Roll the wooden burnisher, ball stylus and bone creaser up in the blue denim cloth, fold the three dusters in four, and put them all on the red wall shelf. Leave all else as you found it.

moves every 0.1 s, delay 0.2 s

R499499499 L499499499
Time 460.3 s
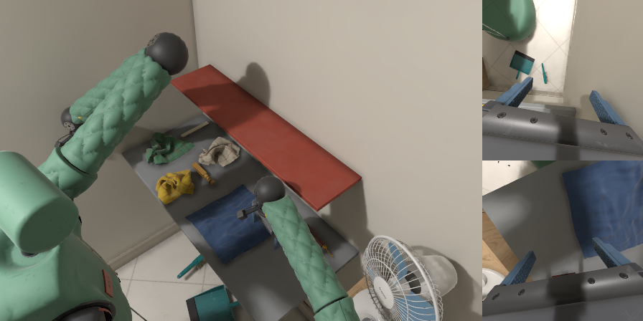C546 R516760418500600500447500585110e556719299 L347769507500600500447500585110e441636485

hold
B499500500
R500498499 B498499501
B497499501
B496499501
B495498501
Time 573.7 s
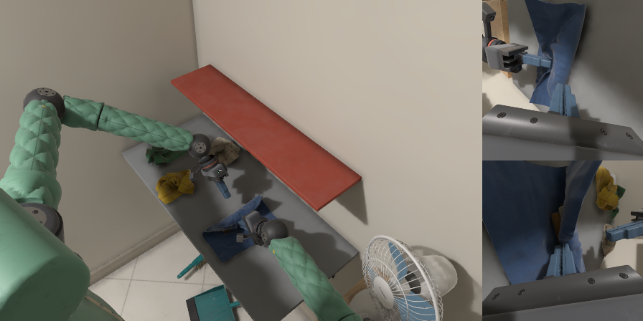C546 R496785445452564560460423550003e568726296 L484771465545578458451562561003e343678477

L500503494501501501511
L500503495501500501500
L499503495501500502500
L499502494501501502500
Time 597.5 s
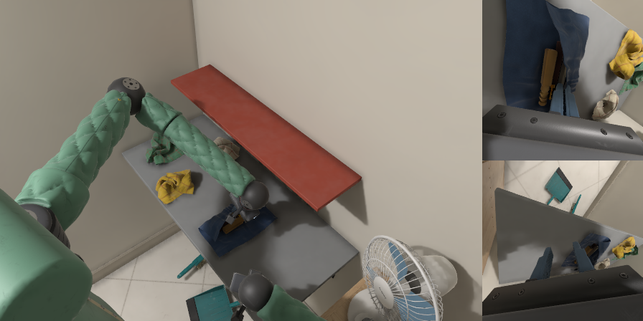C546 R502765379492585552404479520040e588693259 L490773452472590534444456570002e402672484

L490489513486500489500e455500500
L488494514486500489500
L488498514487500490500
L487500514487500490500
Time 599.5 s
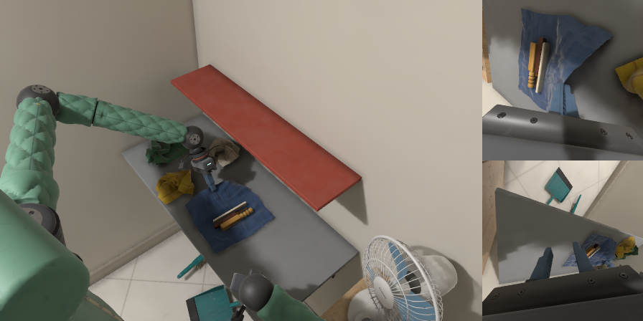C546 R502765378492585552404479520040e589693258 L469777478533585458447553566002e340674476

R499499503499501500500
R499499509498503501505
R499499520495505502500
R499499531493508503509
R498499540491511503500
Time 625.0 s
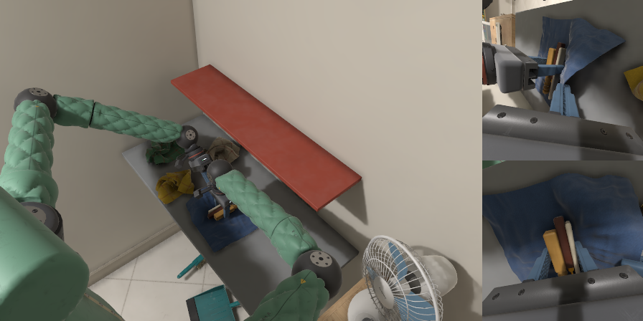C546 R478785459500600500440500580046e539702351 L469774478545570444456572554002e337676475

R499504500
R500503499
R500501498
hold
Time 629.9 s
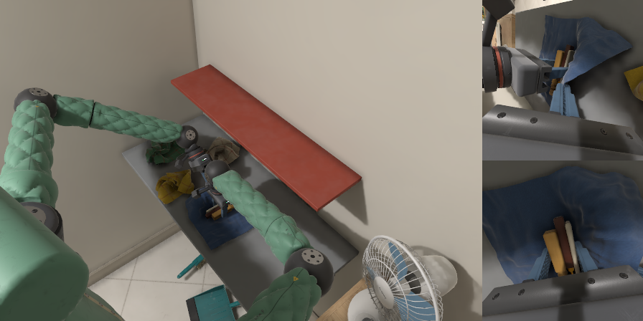C546 R476789462500600500440500580046e535704353 L469774478545570444456572554002e337676475

hold
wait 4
R500497499
R500494498
R500488498500500501500
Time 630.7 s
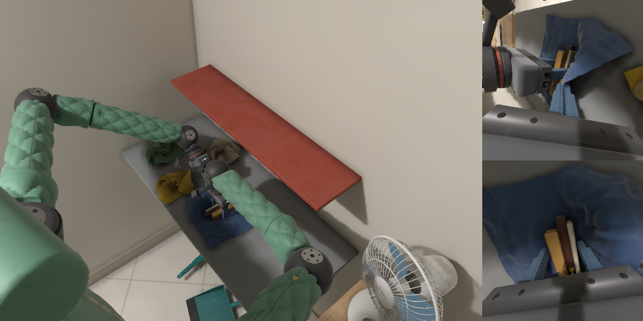C546 R476789462500600500440500580056e535704353 L469774478545570444456572554002e337676475

R500483498500500501503
R502480495501499501500
R503478491502498501500
R509477482505495501500
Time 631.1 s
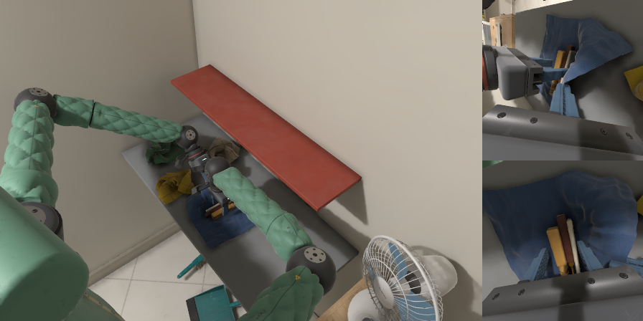C546 R476784462499600500440499580059e537702353 L469774478545570444456572554002e337676475

R512477474507493501500
R516478466508491500500
R517478462509490500500
R515482460509490500497
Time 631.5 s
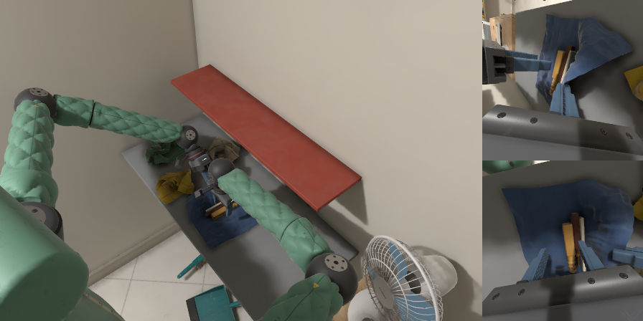C546 R480775454498600508434493575059e547698346 L469774478545570444456572554002e337676475

R514485458509491500494e532500459
R513489456509491499500
R512493455509492499497
R511495454508493498500
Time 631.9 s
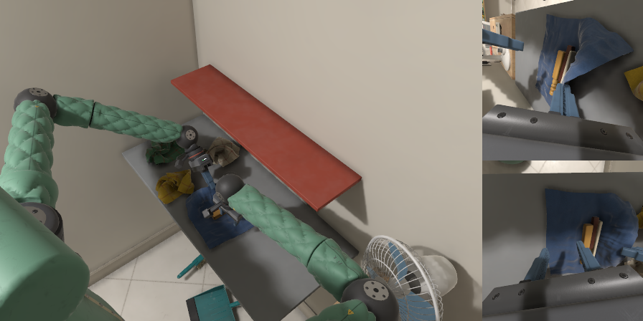C546 R487768438496598521424483563053e563694329 L469774478545570444456572554002e337676475

R510495453508493498496
R510495453508493498500
R510496453508493498497
R510496454507493498500
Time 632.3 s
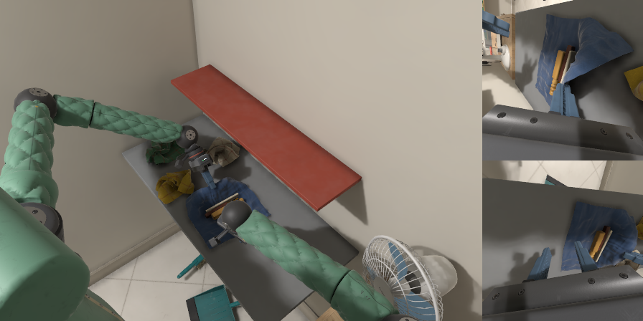C546 R492767419496594533418478552046e575693309 L469774478545570444456572554002e337676475

R510496454507493498497
R509496458507493498500
R507497462507494498500
R505497473505496499500
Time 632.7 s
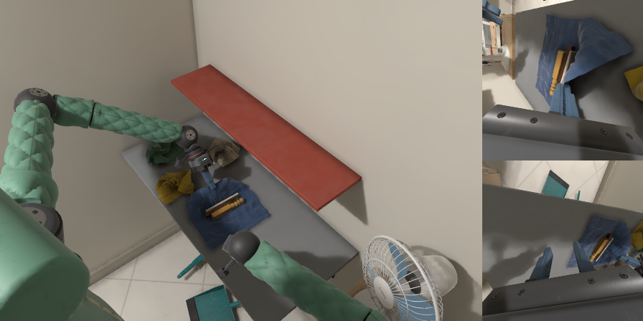C546 R497765400495590543412476541040e583693289 L469774478545570444456572554002e337676475

R502498485
R501499493501499500500
R500499497
hold
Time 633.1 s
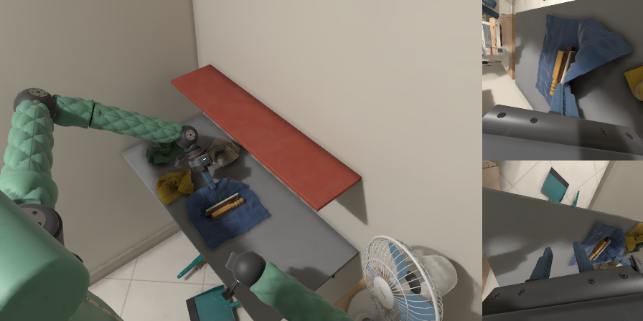C546 R499765391494588548410474535040e587693274 L469774478545570444456572554002e337676475

hold
L500497497501500500500
L501496497502500501500
L502495496505500504500
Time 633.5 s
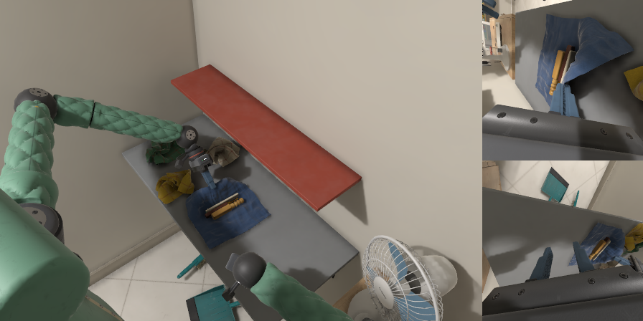C546 R499765390494587548410474535040e587693273 L469774478545570444456572554002e337676475

L503494494508500506500
L504493493510501508500
L503493493511501509500
L504492493511500509500
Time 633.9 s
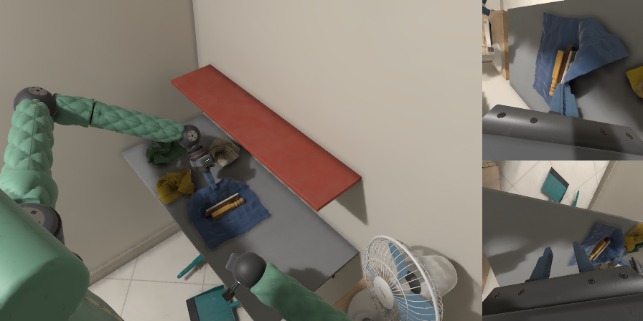C546 R499765390494587548410474535040e587693273 L470773476540577450452564560002e337675475

L504492492512500509500
L504492492512500509500
L504493493512500509500e520494507
L504495492511500509500
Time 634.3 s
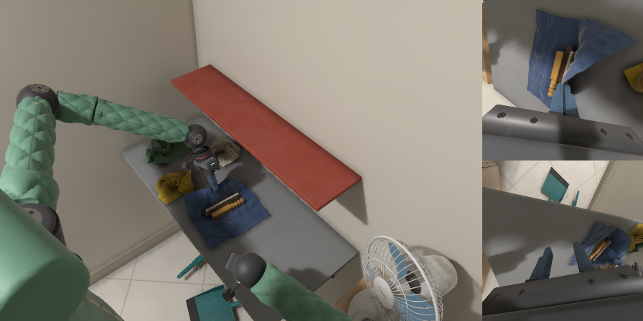C546 R499765390494587548410474535040e587693273 L472771474529588463445547569002e340674476

L506496492511500508500
L505498491512500509500
L505498491512500509500
L506498492512500509500
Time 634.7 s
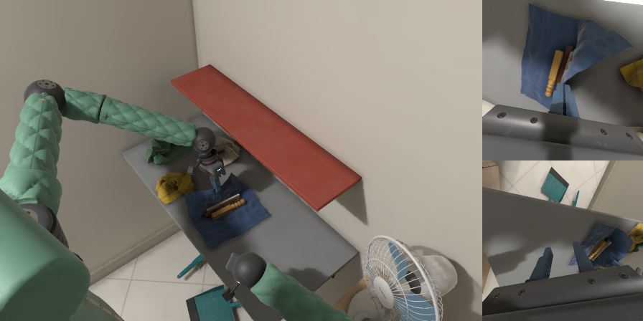C546 R499765390494587548410474535040e587693273 L474770471518596478440528575002e345671478

L505498492512500509500
L505498491512500509500
L505498491512500509500
L506499491511500509500
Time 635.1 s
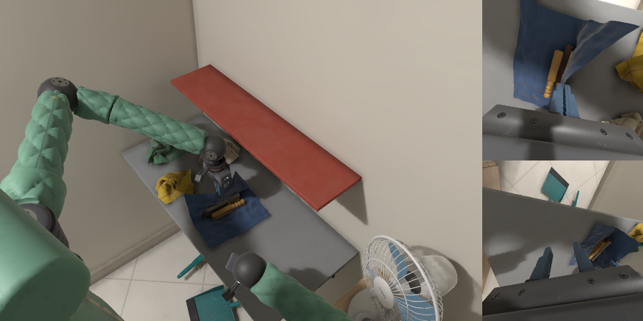C546 R499765390494587548410474535040e587693274 L477769468505600495437507578002e355671481

L506500491511500509500
L505502491512500509500
L505504491512501509500e543498504
L505505492511500509500e542500503
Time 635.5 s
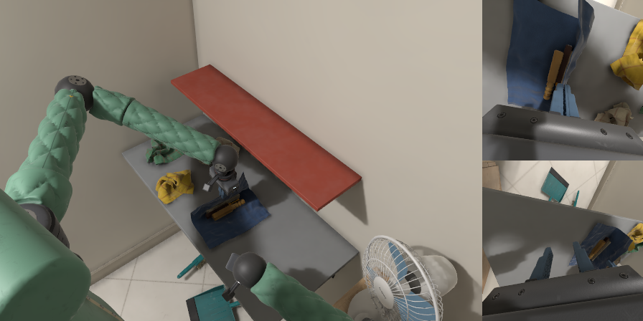C546 R499765390494587548410474535040e587693274 L479770465492599511438486577002e367670483

L505505492512500509500e542502502
L504507492512500509500
L505506492512500509500
L505507491512500509500
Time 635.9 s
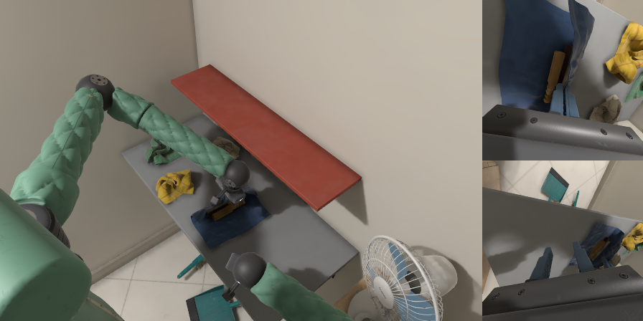C546 R499765390494587548410474535040e587693274 L482773462479594527441466573002e382670485

L505508491512500509500
L505510491511500509500
L505512491511500509500
L505513492511500508500e544509492
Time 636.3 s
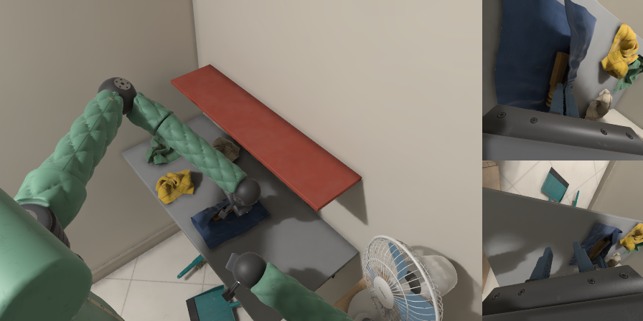C546 R499765390494587548410474535040e587693274 L484777459467585542447447566002e398672484

L504511493509500507500
L503508495506500505500
L501504496504500503500
L500500498
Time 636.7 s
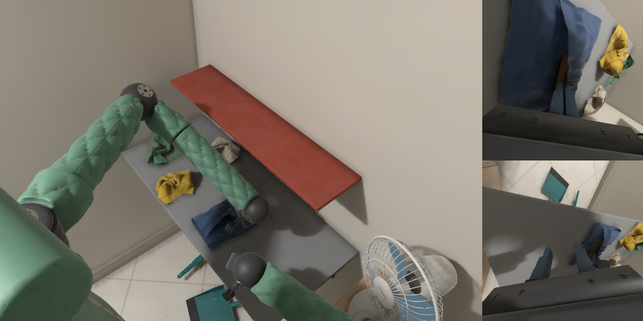C546 R499765390494587548410474535040e587693274 L486782457458574553454433558002e414676482

hold
hold
hold
hold
hold
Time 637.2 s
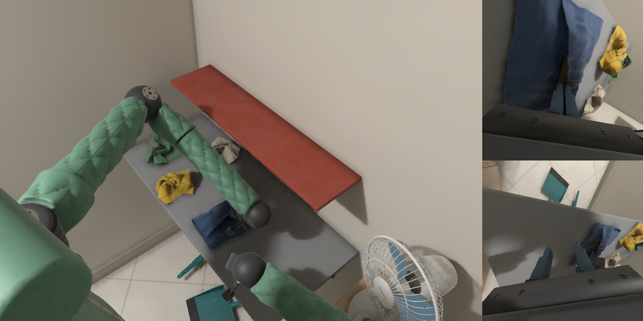C546 R499765390494587548410474535040e587693274 L486783456457572554455431556002e417677481

hold
L500498499
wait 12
R499499501499501500500 L499497500499500499500
R499499503498501500503 L499495501497500498500
R499498508497502500500 L497491503494500496500
R499498512496503501506 L495487505492500493500
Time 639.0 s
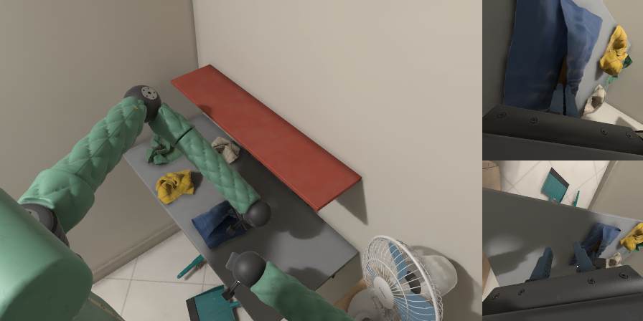C546 R499765391494588547410474536040e586693275 L486783457458573553454432557002e417677481

R499498516494504501500 L493485506489500491500
R499498517494504501504 L493485507487500490500
R498498517494504502500 L493487506487500490500
R498499517494504502500 L494489507487500490500
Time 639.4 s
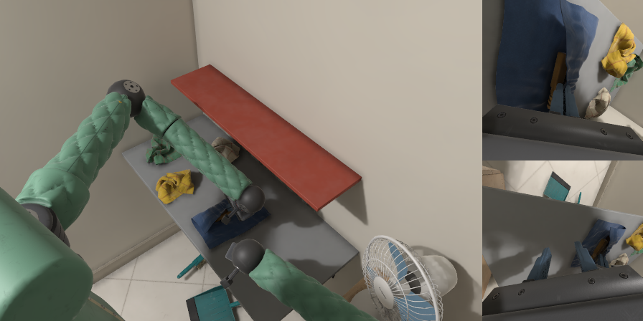C546 R498765397495591541412476541050e585692282 L484778459466584543448445565002e404674483

R498500518494505501500 L495491506487500490500e463496502
R497500518495505501500 L494492506487500490500e464495501
R496500518495505501500 L494492506487500490500
R496500518496504501504 L494492506487499490500
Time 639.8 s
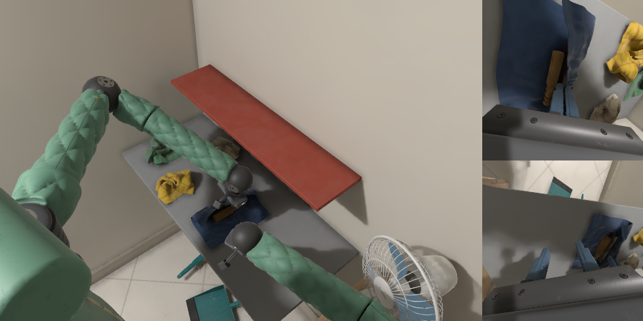C546 R497765405495594533416478549050e582690292 L482775462479594526441466574002e386672485

R496500519496504501500 L495491506487499489500
R496501517496505501505 L494493506487500490500
R495501518496505501500e488501525 L493495507486500490500
R495501518496505501500 L493497507486500490500
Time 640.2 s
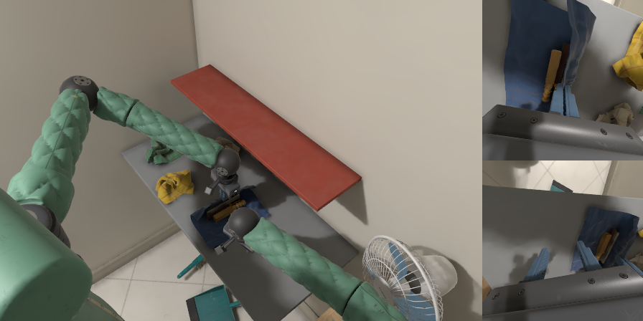C546 R496766413496596527419481556055e579691302 L479772465494599508437489577002e370671484

R495500518497505501500 L492499508487500489500
R496501517496505501503 L491501509487500489500
R496500518496505501500 L491500509487500490500
R495500518496504501500 L492500509487500490500
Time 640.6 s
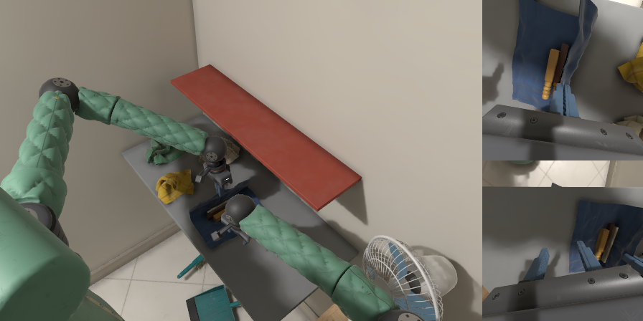C546 R494767421496597522424483563058e574691311 L476772469508599489438514577002e355671481

R495500518497504501500 L492501509487500489500
R495500518497505501503 L492501509487500489500
R495500517496505501500 L491502509487500490500
R495500517496505501500 L491504510487500490500
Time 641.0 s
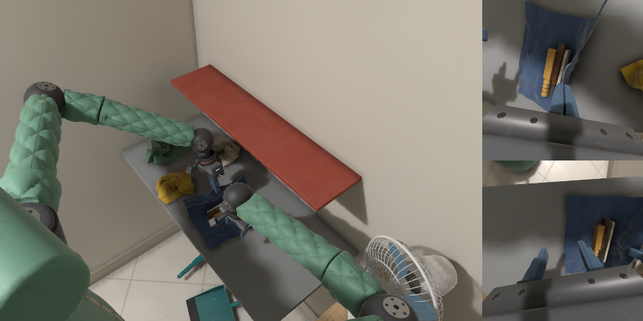C546 R492767429496599517428485568061e570692319 L473773474523593471442537572002e344673478

R496500518496505501500 L491507510487500490500
R495501518496504501503 L491508510487500490500
R495500516497504500500 L492508509488499490500
R496499514497504500500 L493506508490499491500
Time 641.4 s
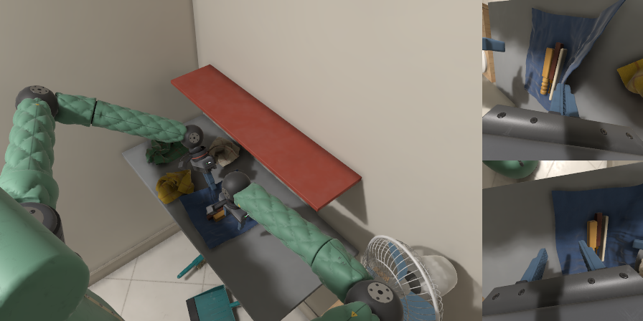C546 R490768437495599510434489574064e564692327 L469776478536581454449558564002e339675476

R497498509 L495504504493500494500
R499499505499502501500 L497501502496500496500
hold
R500498499500500500500
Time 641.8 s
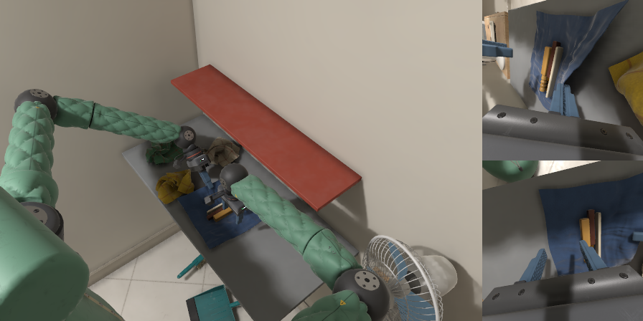C546 R488769443495600507437492577064e559693334 L466779482545570445456571555002e337677475

L500498498
hold
hold
hold
hold
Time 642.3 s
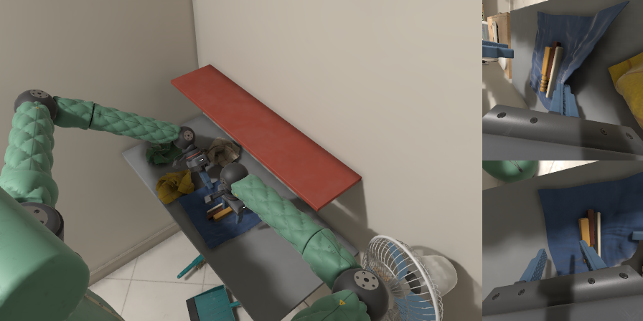C546 R488769443495600506438492578064e559693334 L466779482545570445456572554002e337678475

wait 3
R498500501
R496502505500501499500
R491506512499501499500
R487509518498502498500
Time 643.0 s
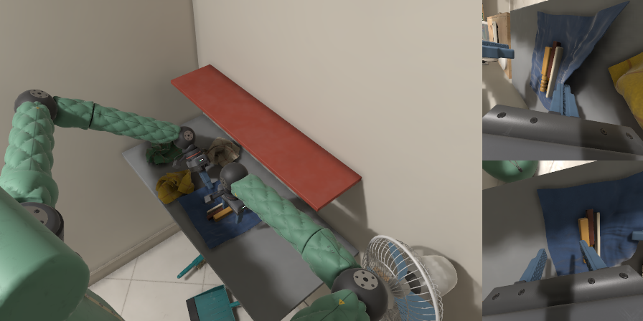C546 R488769444495600506438492578064e559693334 L466779482545570445456572554002e337678475

R483512523497502498500
R482513526497502498500
R482513525498502498500
R485510522498502498500
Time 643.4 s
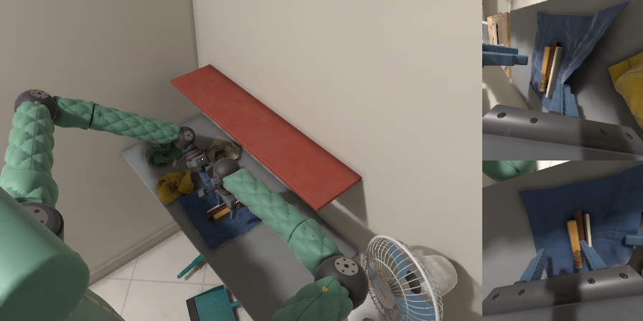C546 R482774452497600503440496580064e551695343 L466779482545570445456572554002e337678475

R490506514
R494502507500501499500
R498500502
hold
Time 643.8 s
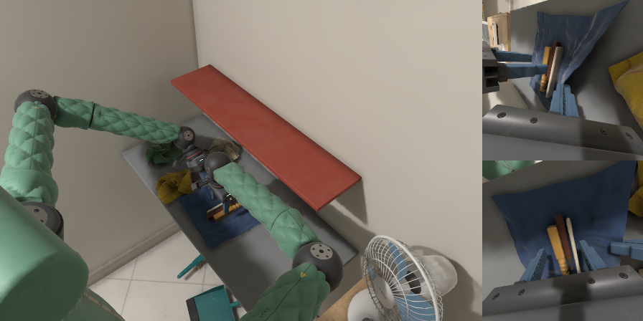C546 R477778461499600500441500581064e540697352 L466779482545570444456572554002e337678475

hold
hold
R499500499
R499501499
R500504498
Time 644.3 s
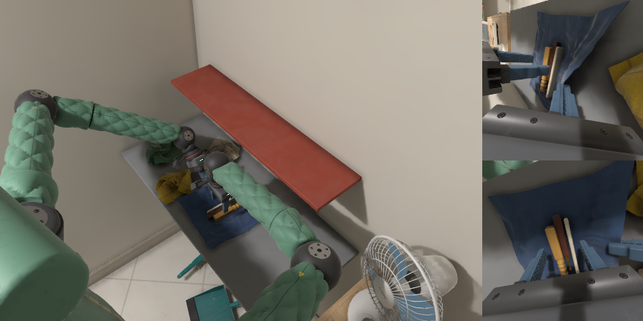C546 R476778461500600500442500581064e539697353 L466779482545570445456572554002e337678475

R500507498
R500510498
R500511498
R500511498
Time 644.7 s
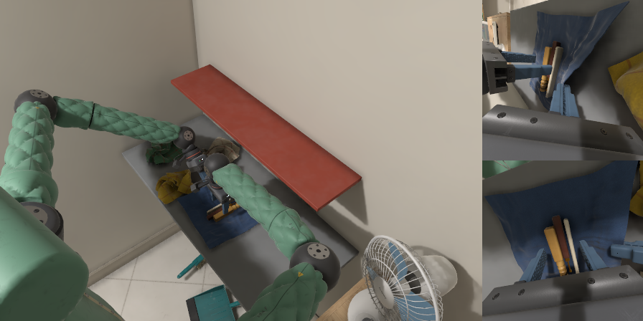C546 R476781461500600500442500581064e538698353 L466779482545570445456572554002e337678475

R499511498
R499510499
R500508499
R500505498
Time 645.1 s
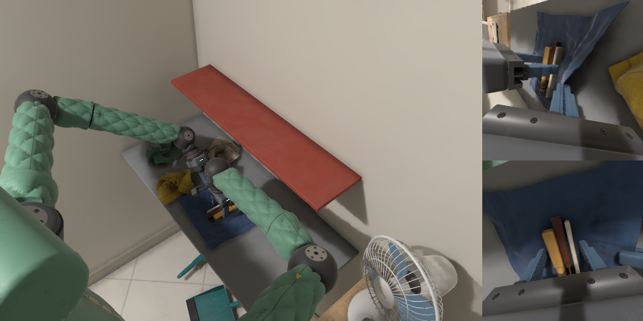C546 R476786461500600500442500581064e537701353 L466779482545570445456572554002e337678475

R499502498
hold
hold
R500499499
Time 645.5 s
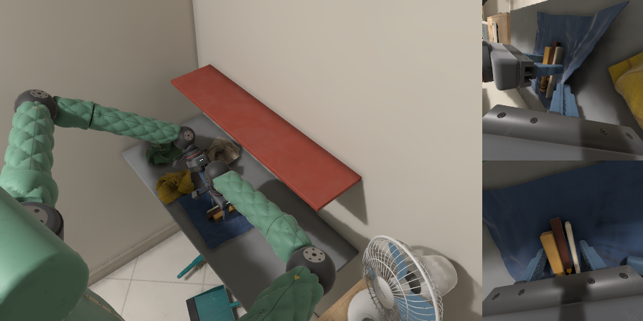C546 R476789461500600500442500581064e537702353 L466779482545570445456572554002e337678475

hold
hold
hold
R500498498500499500488
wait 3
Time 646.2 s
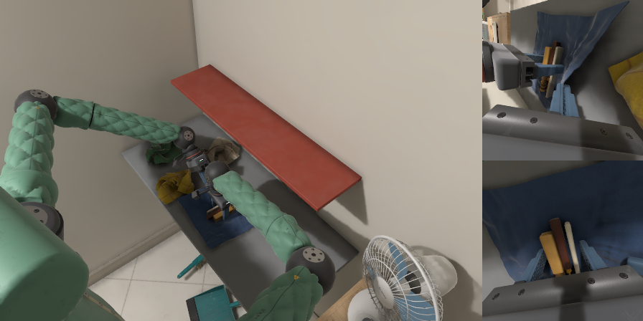C546 R476789461500600500441500581064e536702353 L466779482545570445456572554002e337678475

R499498499500500500488
hold
hold
hold
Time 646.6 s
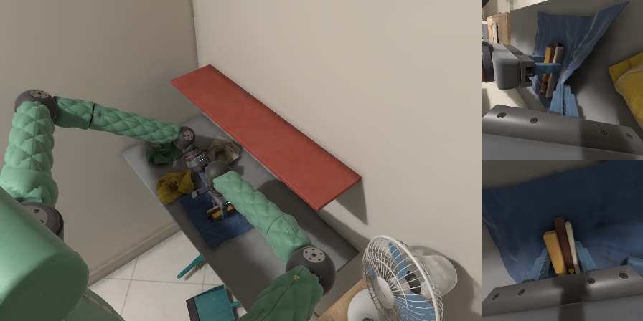C546 R476789461500600500441500581046e536702353 L466779482545570445456572554002e337678475

hold
R500498498500500500504
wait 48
R500497499
R499495499 L500498499499501500500
R499492500500501500500 L499498499
R498489501 L499499499499500499500
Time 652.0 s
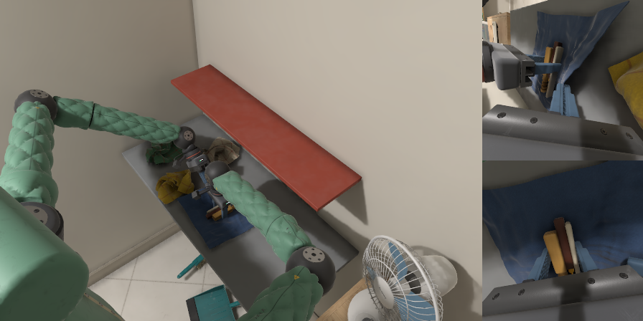C546 R476789461500600500441500581046e536702353 L466779482545570445456572554002e337678475

R496489504 L498499499499500499500
R493491507501500499500 L498499500498500499500
R492494509 L499498500498500499500
R493497509 L499499500498500499500
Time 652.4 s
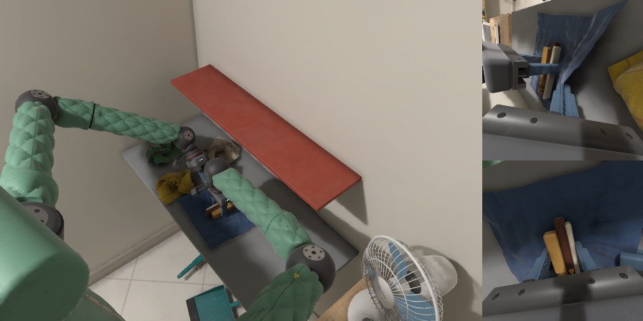C546 R476786462500600500442500581046e536701354 L466779482546568443457573553002e337678475

R495501506 L499499499498500499500e509502503
R497503503 L499499499
R499505501 L499498500499500499500
R499505499 L499498500499500499500
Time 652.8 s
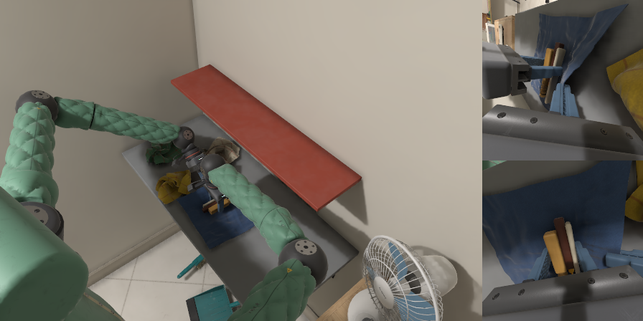C546 R473786466501600500442500581046e532701357 L465779483547566441458575551002e338678475

R499503498 L499498499499500499500
R500501498 L499498499
hold
hold
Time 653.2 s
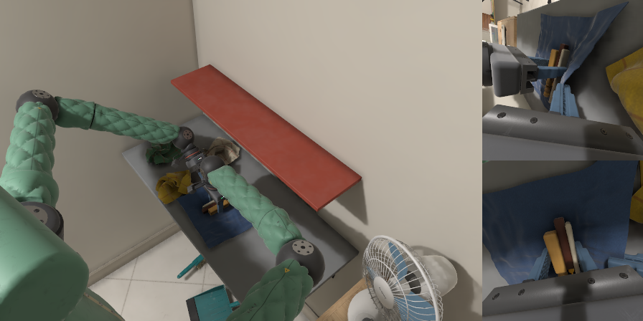C546 R472788466501600500442500581046e531702357 L465779483547565440459576550002e338678475

hold
R500499499
R500500499500500500510
R500500499500500500504
hold
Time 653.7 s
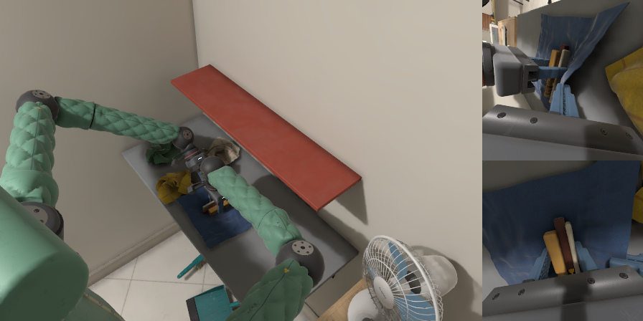C546 R472789466501600500442500581046e531702357 L465779483547564440459576550002e338678475

R499498498
R499498498500500500505
hold
hold
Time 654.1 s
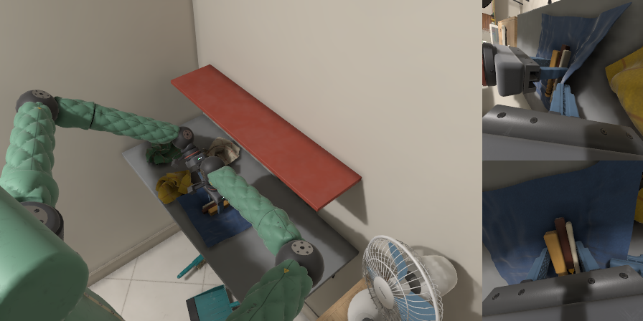C546 R472789466500600500442500581050e530702357 L465779483547564440459576550002e338678475

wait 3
R500496499
R500493498
R500488498
R501483497501500500503
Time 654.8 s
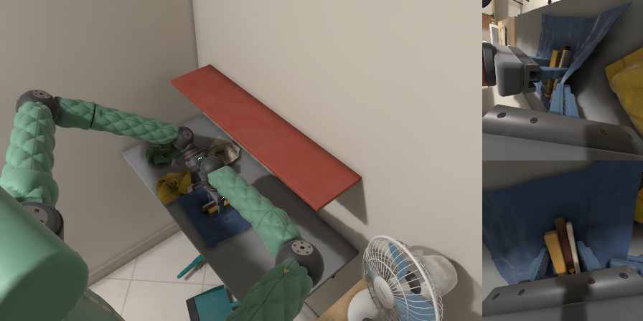C546 R472789466500600500442500581055e530702357 L465779483547564440459576550002e338678475

R502478495501499500500
R504477491502498500500
R508476481505495501500
R513477472507492501503e531496476
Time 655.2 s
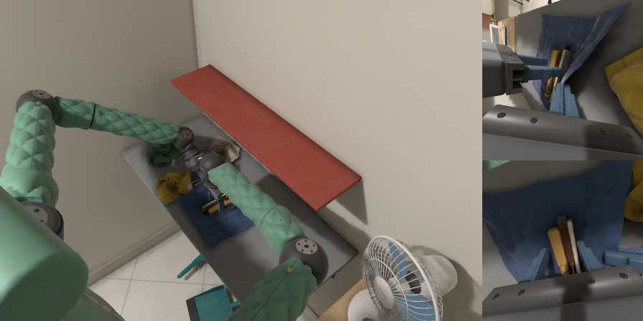C546 R473783466500600501441500581055e533699357 L465779483547564440459576550002e338678475

R518477465508490501503
R517479461509489501500
R517482459510489501500
R515485457509490500495
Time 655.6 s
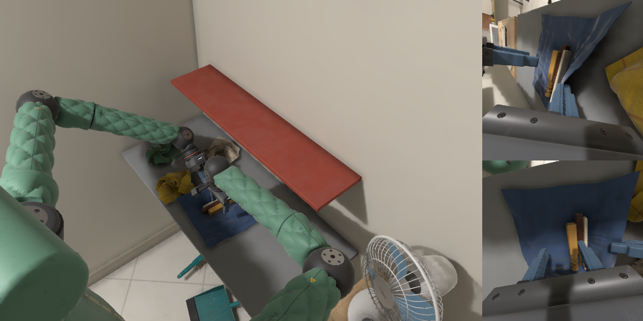C546 R478774456499600510433492574058e547695346 L465779483547564440459576550002e338678475

R514489455508491499500
R512493453508492498491
R512495452508493498500
R512496452508493498497
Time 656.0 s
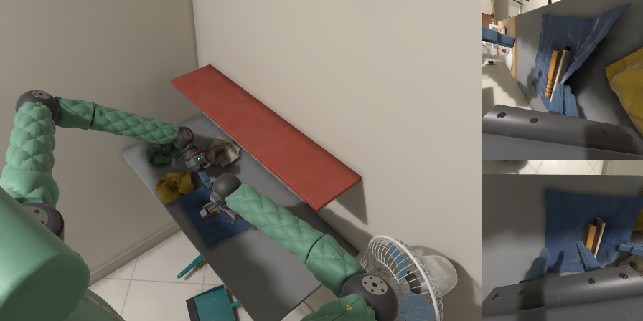C546 R485768439497597523423483562053e564691328 L465779483547564440459576550002e337678475

R511496453508493498500
R511496452508493498497
R511495451508493498500
R510495453507493498497
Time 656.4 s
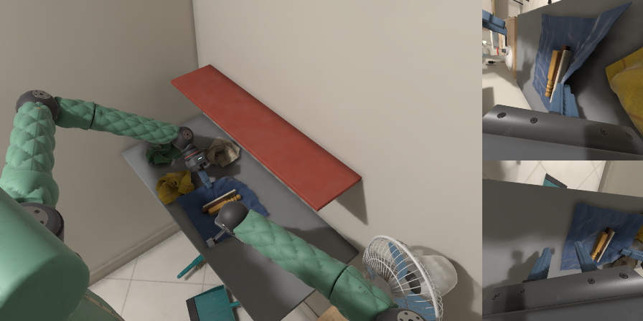C546 R490766419496594534417478551046e576690309 L465779483547564440459576550002e338678475

R510496457507493498500
R509497462506494498500
R506498472504496499500
R503498484502498499500
